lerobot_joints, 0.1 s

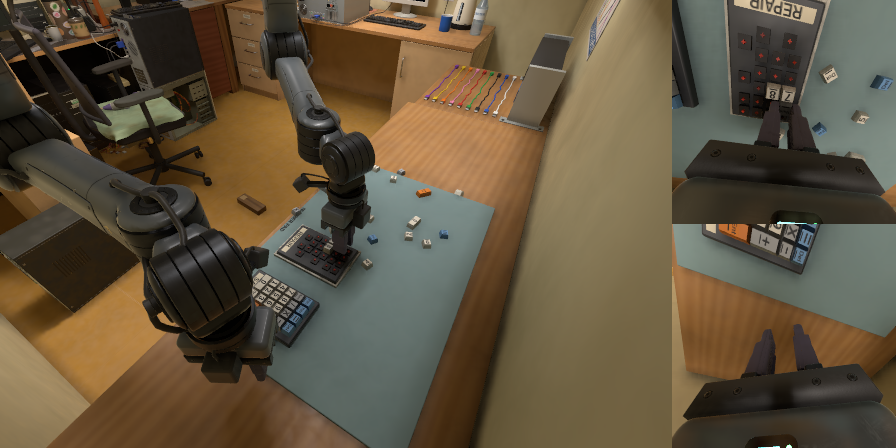R joints -14 2 -1 108 19 -95 43, 348 -270 100, 0 0 -100, 87 49 0, 28. L joints -4 2 -40 92 21 -87 20, 323 32 48, 0 1 -100, 0 100 1, 16. Torso joints 626. Base. Camera 526 -348 537, -35 61 -71, 85 52 2
{"right_j1.pos": -13.8, "right_j2.pos": 1.5, "right_j3.pos": -1.1, "right_j4.pos": 108.1, "right_j5.pos": 19.1, "right_j6.pos": -94.6, "right_j7.pos": 42.8, "right_grip.pos": 30, "left_j1.pos": -4.4, "left_j2.pos": 2.3, "left_j3.pos": -40.5, "left_j4.pos": 91.5, "left_j5.pos": 21.3, "left_j6.pos": -86.9, "left_j7.pos": 19.6, "left_grip.pos": 17, "t1.pos": 626.4, "forward.pos": 0.0, "left.pos": 0.0, "turn_left.pos": 0.0}

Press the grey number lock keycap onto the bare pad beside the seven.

{"right_j1.pos": -13.8, "right_j2.pos": 1.6, "right_j3.pos": -1.0, "right_j4.pos": 108.1, "right_j5.pos": 19.0, "right_j6.pos": -94.6, "right_j7.pos": 42.8, "right_grip.pos": 30, "left_j1.pos": -4.5, "left_j2.pos": 1.7, "left_j3.pos": -39.9, "left_j4.pos": 89.8, "left_j5.pos": 20.9, "left_j6.pos": -85.3, "left_j7.pos": 19.3, "left_grip.pos": 7, "t1.pos": 626.4, "forward.pos": 0.0, "left.pos": 0.2, "turn_left.pos": 0.0}
